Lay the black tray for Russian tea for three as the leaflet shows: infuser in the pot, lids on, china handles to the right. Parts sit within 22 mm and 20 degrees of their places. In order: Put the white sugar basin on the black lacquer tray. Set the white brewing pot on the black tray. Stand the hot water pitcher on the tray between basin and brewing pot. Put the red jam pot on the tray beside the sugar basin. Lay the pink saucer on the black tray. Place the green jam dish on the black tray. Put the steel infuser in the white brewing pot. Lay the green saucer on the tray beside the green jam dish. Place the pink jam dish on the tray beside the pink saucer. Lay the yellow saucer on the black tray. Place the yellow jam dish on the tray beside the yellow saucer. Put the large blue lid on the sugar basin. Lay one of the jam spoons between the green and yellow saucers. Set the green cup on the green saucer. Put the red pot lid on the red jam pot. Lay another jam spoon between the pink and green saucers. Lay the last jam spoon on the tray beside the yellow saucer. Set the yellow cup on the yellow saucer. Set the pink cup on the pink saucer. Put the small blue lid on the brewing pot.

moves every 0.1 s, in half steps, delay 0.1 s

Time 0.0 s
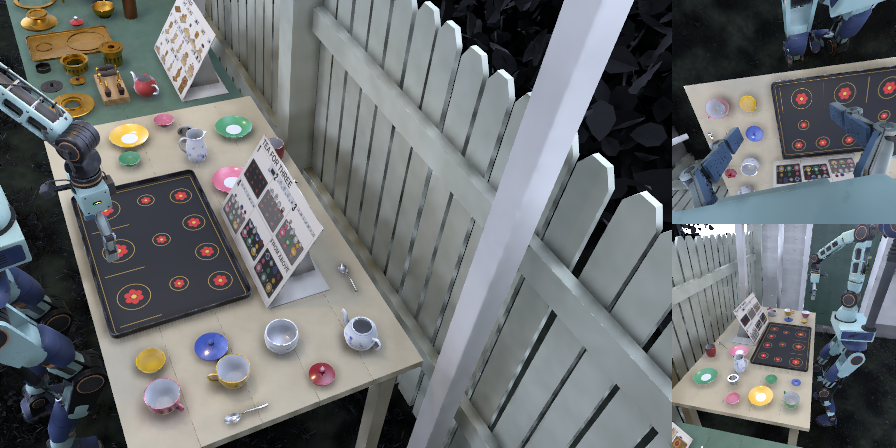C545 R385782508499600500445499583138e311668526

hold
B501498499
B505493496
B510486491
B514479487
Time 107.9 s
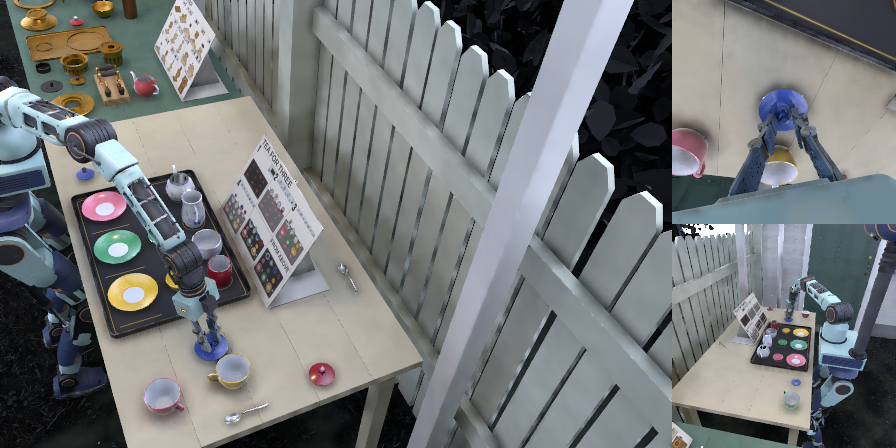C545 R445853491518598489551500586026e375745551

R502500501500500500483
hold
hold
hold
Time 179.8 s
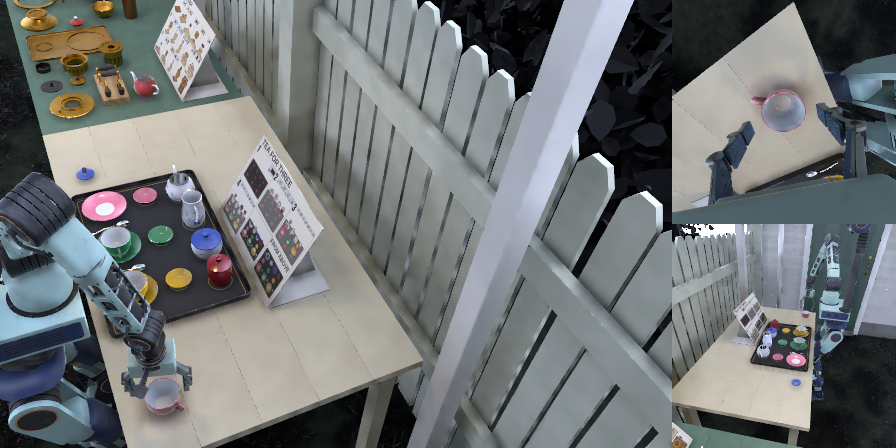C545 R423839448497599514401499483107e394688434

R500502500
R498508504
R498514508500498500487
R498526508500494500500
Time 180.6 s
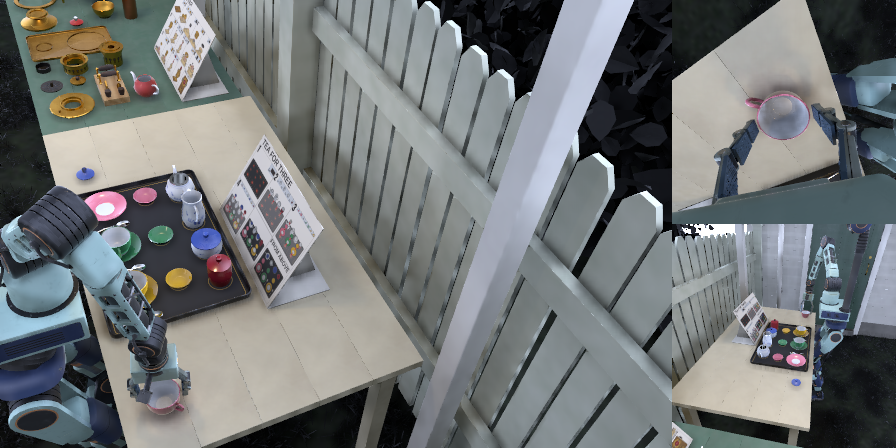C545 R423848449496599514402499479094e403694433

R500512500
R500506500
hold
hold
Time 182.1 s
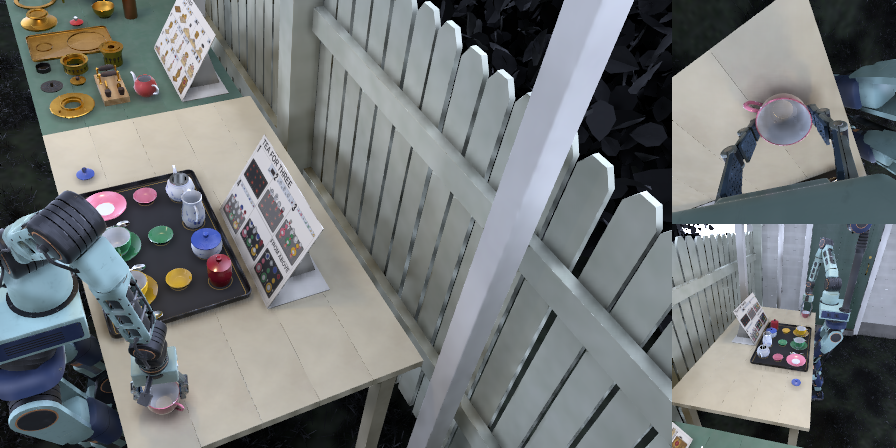C545 R423850449497599514402499479082e405695433

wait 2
R500490500
R502476501
R509458509500502500500
R518448522
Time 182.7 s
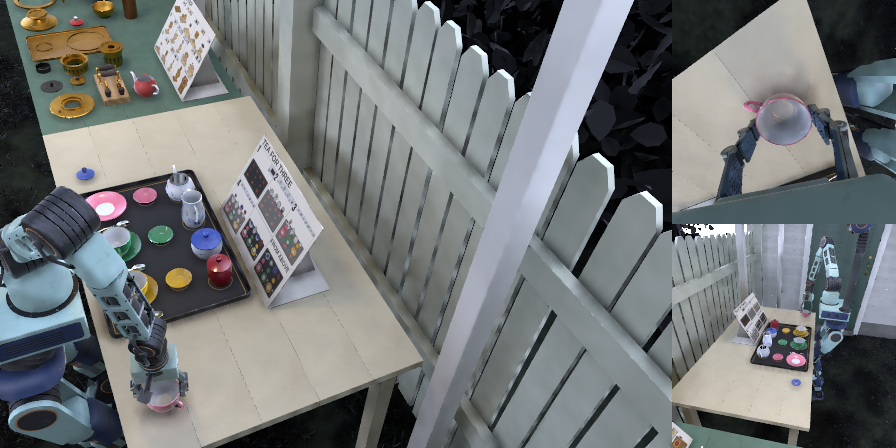C545 R423846450497599514402499479082e403693434

R533452547500504500500
R543466572500506500500
R539480603502508501500
R523490622502510501500
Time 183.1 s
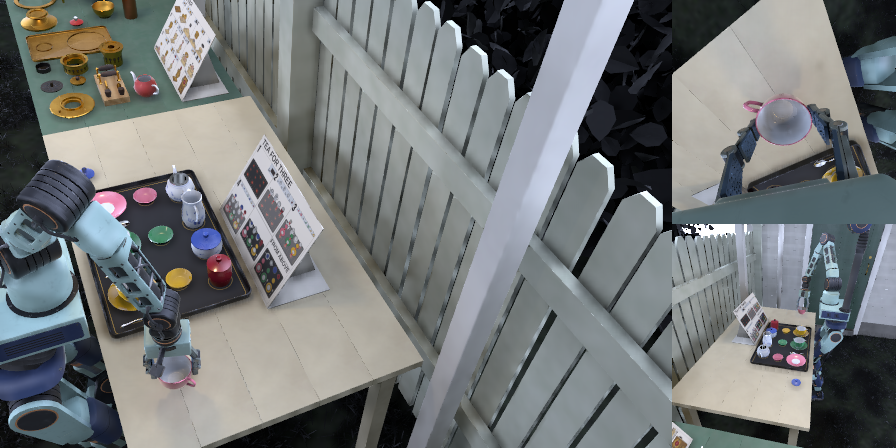C545 R430837462497599513401499483082e400687442

R504494631501510498500
R489496634503510499500
R477498635503512499500
R468498631502512501500
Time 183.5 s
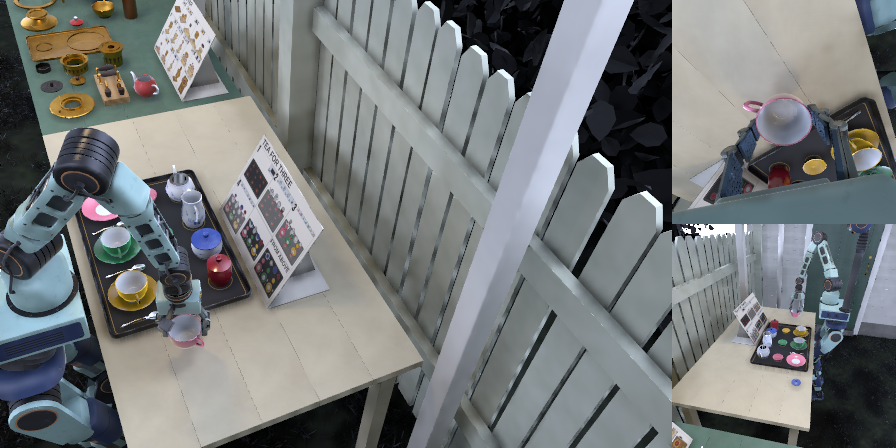C545 R430836490498599513400499491082e407684461

R463498629502512501500
R458498629503514499500
R454500629503514499500
R453500626502512501500
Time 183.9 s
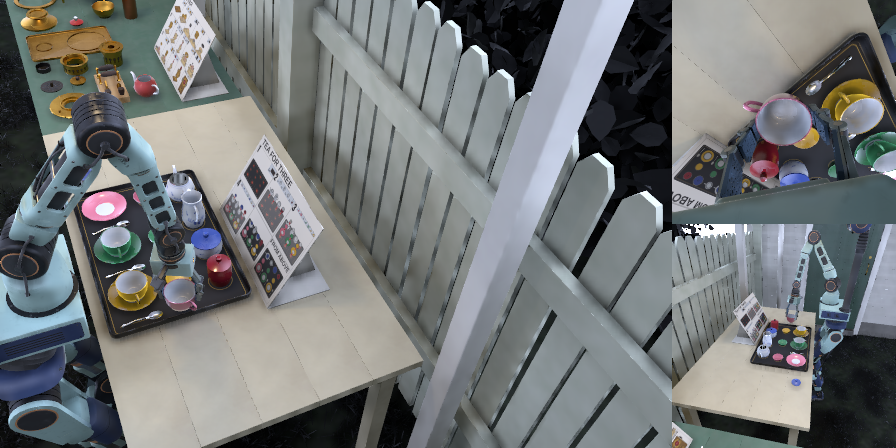C545 R421836521500599514400500503082e406683491

R448500626502512501500
R445500624502514501500
R442498625502514501500
R440498620502512501500
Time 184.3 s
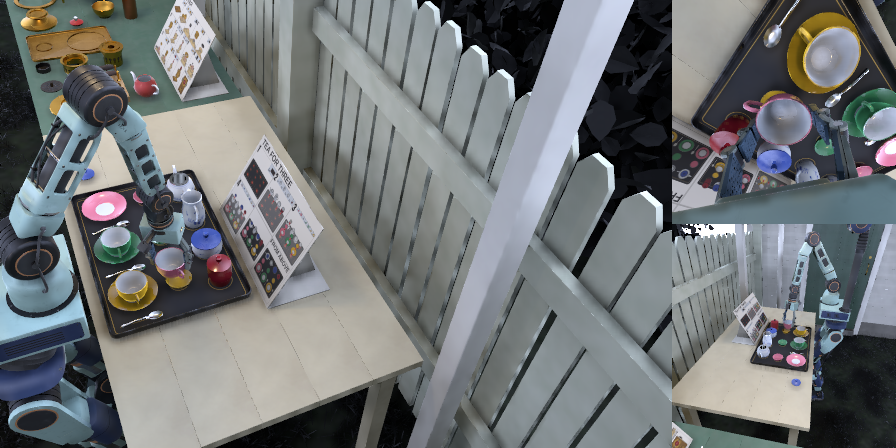C545 R411836544501599513401499513082e399683508

R437498618502512501500
R432500618502514501500e420516579
R429500617502514501500
R426498613501512498500
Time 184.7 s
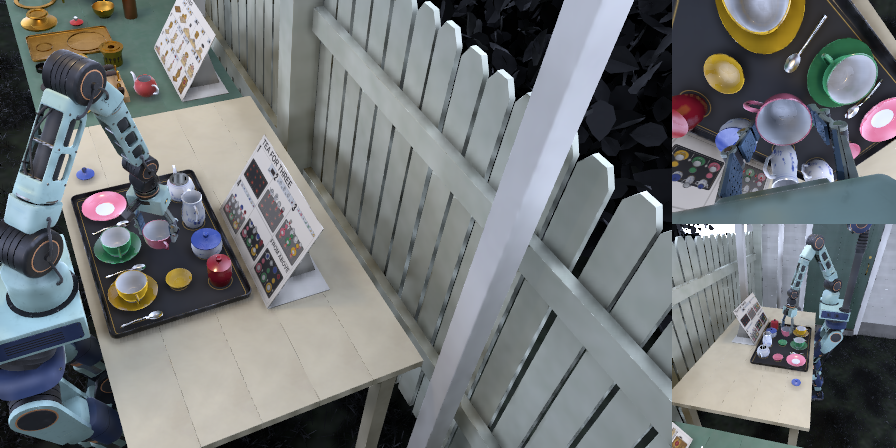C545 R396836573502599513403499524082e379687530

R421498609501512498500
R414500605502512501500
R409502596502510501500
R403502591502510501500
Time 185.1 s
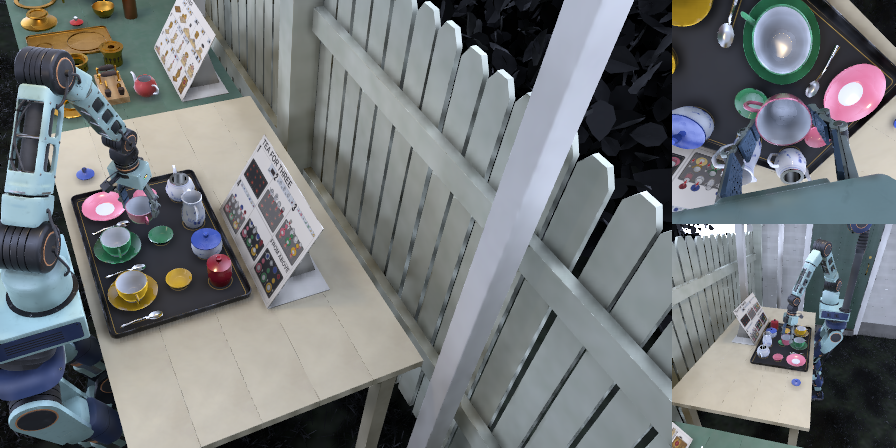C545 R381836593503599513405499532082e365692539

R395502576503510499500
R392504559503508499500
R402508542502506501500
R421510526502504501500
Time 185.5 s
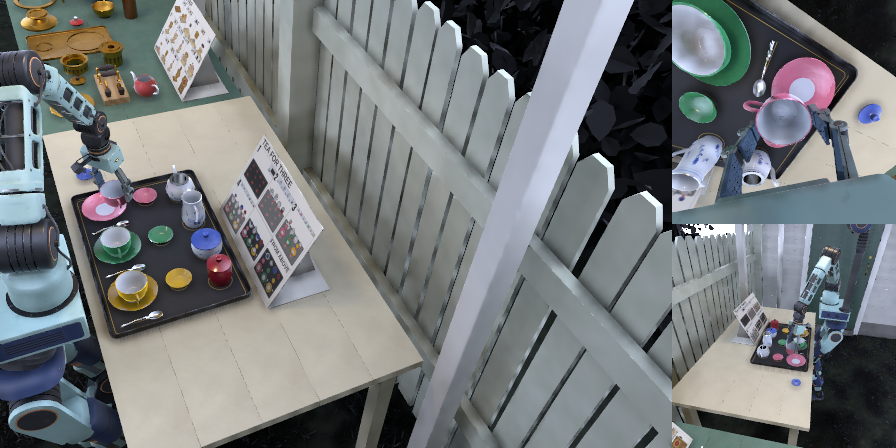C545 R356838609505599513408500539082e343700546

R448512515502502501500
R470510508500502500500
R488506503
R497502501
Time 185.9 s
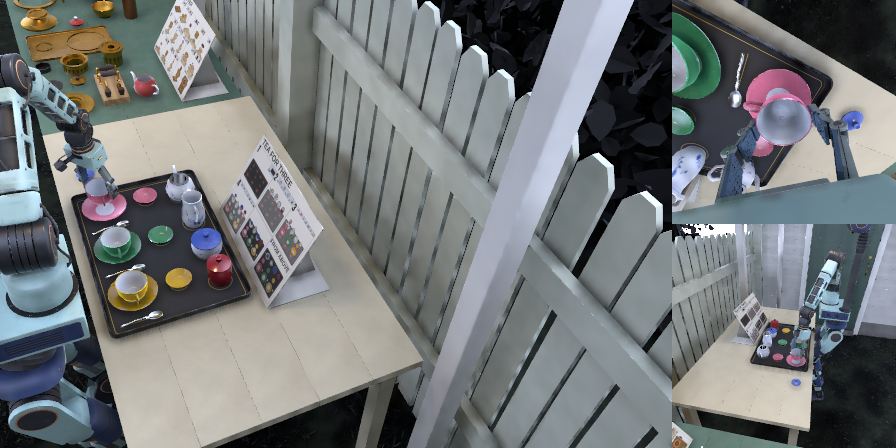C545 R348840612506599513409500541082e338703546

hold
hold
R504508495
R507518490
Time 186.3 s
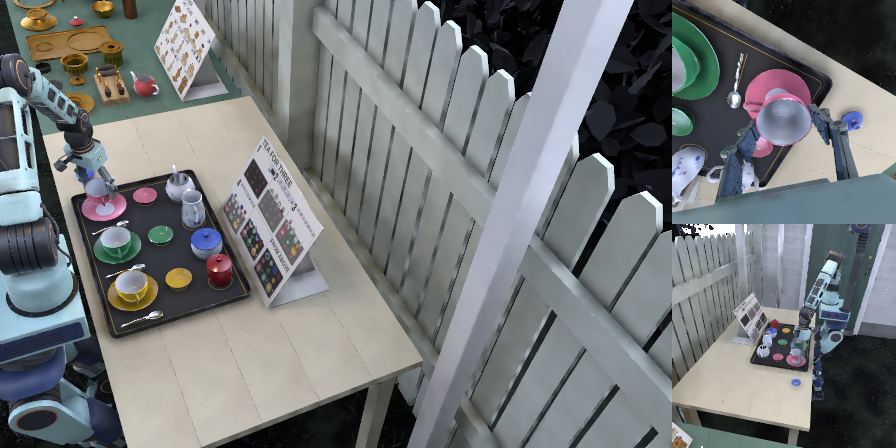C545 R348840612505599513409499541082e338703547

R507528490498500499500
R504532495
R500526500
R500516500500500500514
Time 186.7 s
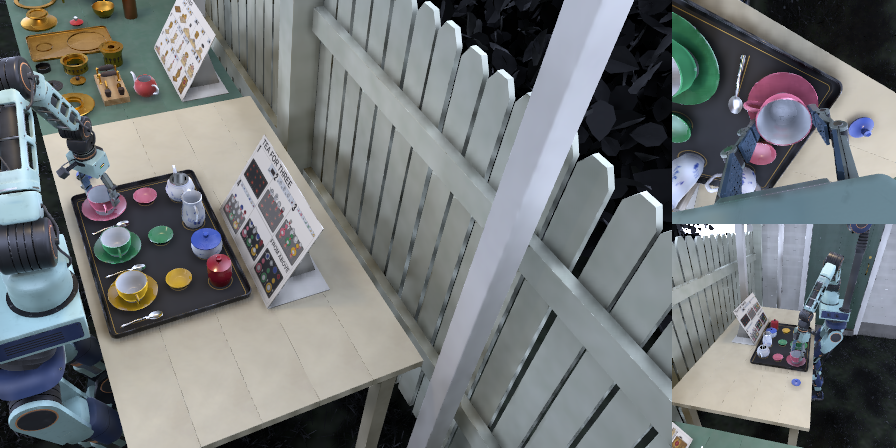C545 R350846610506599512409500541082e338706549

R500506500
hold
hold
hold
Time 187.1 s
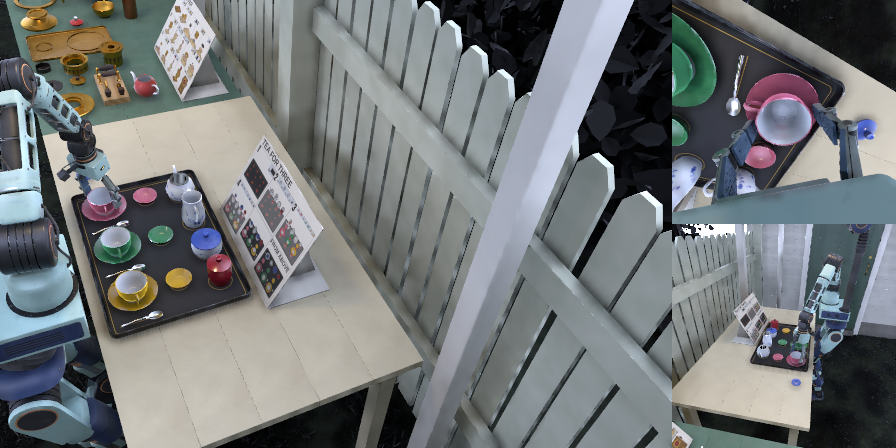C545 R349847610506599512409500541096e338707550

hold
R500488500
R500476500
R497462505
R492454512500496500500
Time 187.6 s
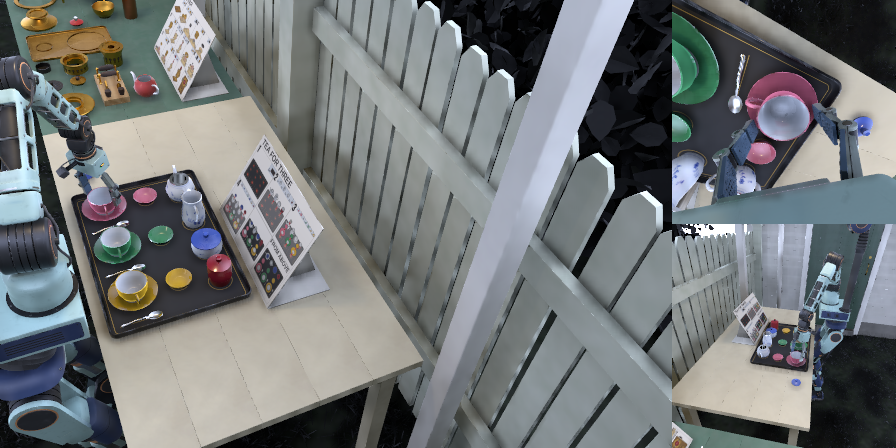C545 R349843610506599512409500541096e338704548

R477454533497490501500
R462464555496482500460
R447474583496472500460e488536525
R435484598495464502460e490560540
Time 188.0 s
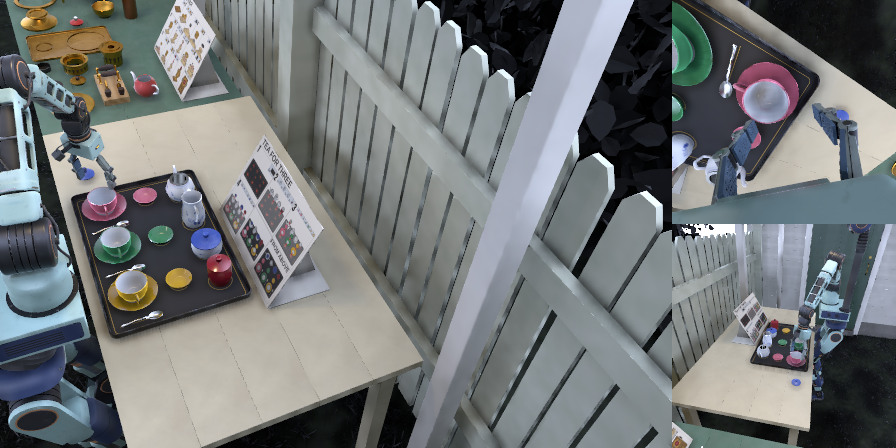C545 R344835619504599511405501531093e338704547

R433502603495460502460
R438522597496462500465
R448534581497468501500
R460538565499476502500
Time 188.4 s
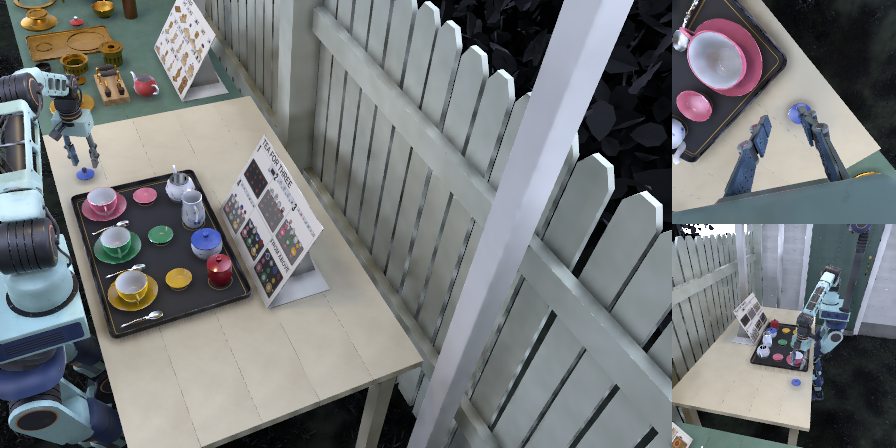C545 R328838642501600506400501501042e336728560

R474530545501486503500
R483520527502492501500
R491510514
hold
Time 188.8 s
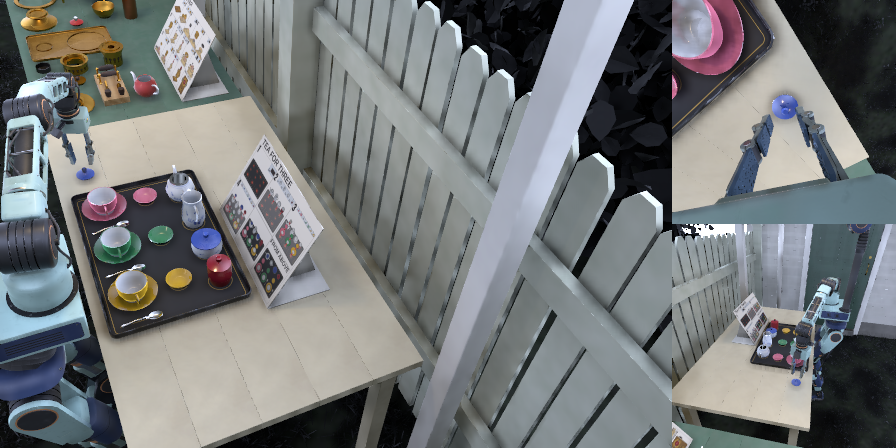C545 R324842649501600506400501493042e336741564

hold
hold
R501506503
R501516503500500500484
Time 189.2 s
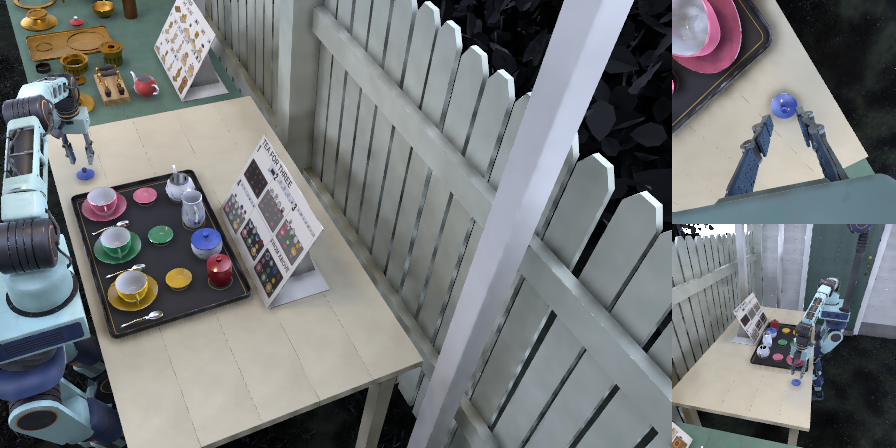C545 R324843649500600506400501493042e336741564

R501528503
R499536502501500503500
R500536500
R500530500
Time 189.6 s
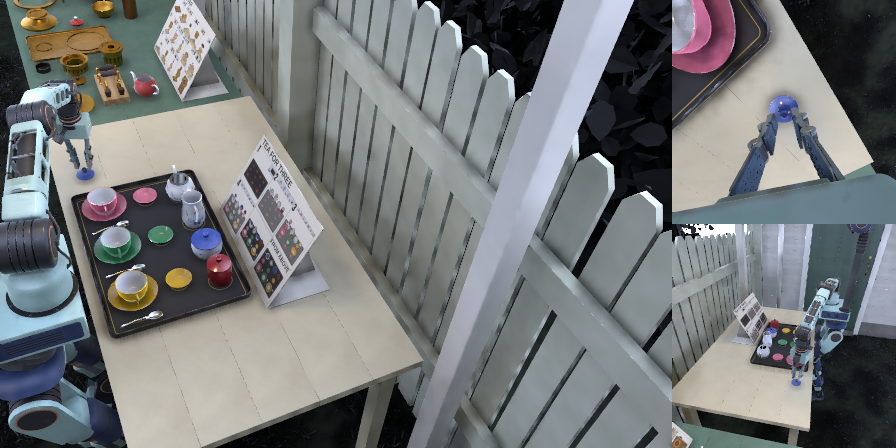C545 R324849649499600506400500493026e337745565

R499522502
R500514500
hold
hold
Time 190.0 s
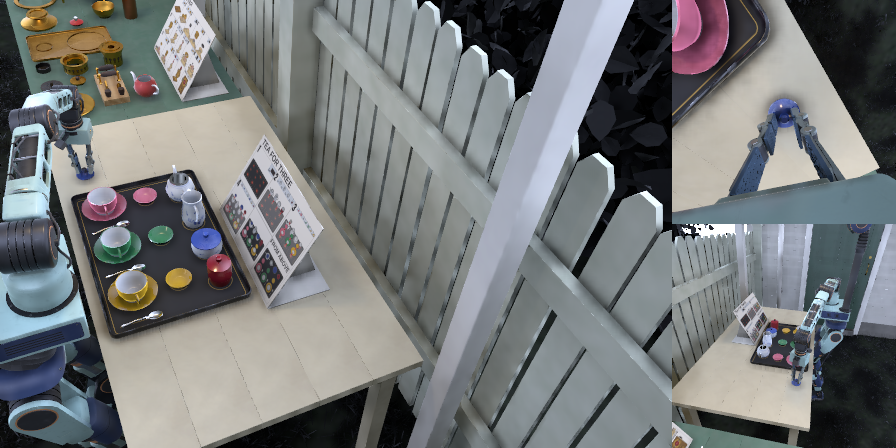C545 R324853650499600506400500493026e337748565

hold
R500500500500500500482
hold
hold
R500502500
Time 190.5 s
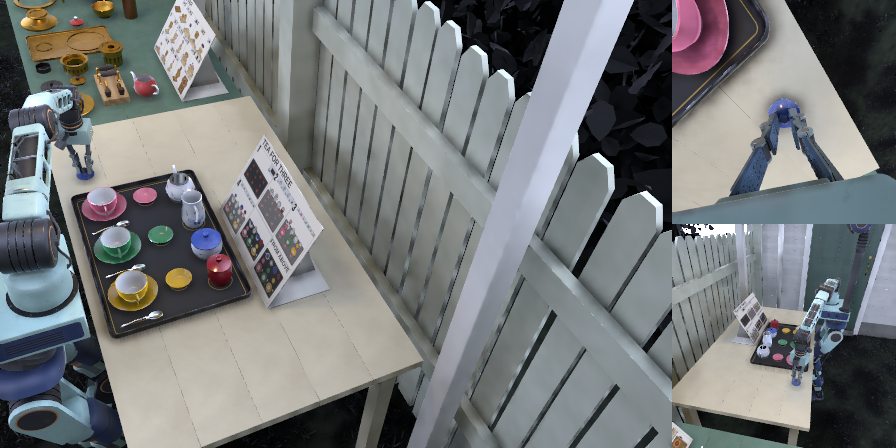C545 R324853650499600507400500493015e337748565

hold
hold
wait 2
R500490500
R503478499
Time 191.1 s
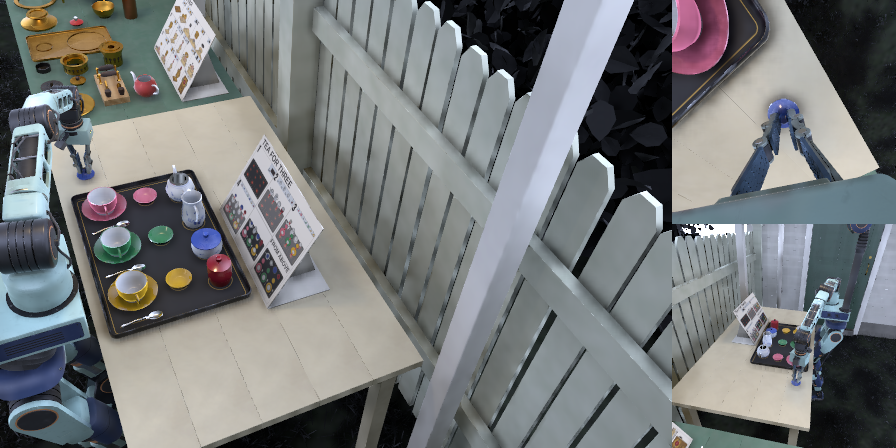C545 R324853649499600506400499493015e337748565

R515464496501502498500
R535458492500504500500
R564456486500506500500
R592460480498508499500
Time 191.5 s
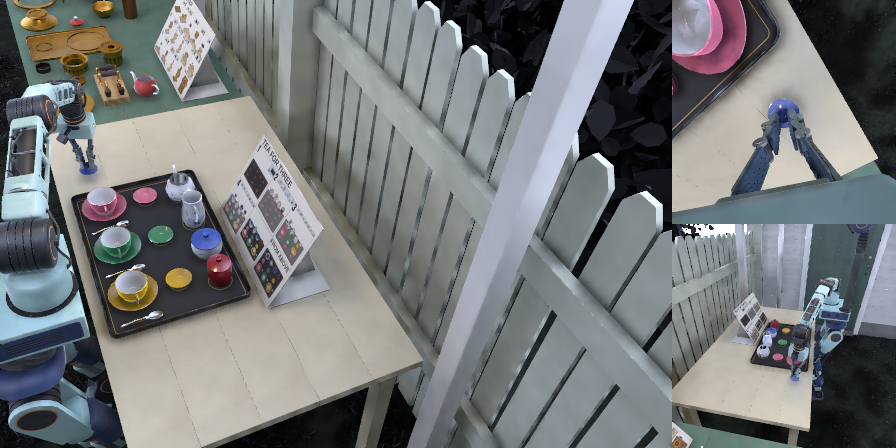C545 R332844648500600507400500496015e340736564

R611460476498510499500
R619462473498512499500
R622462472500514500500e549446486
R622462472500514500500
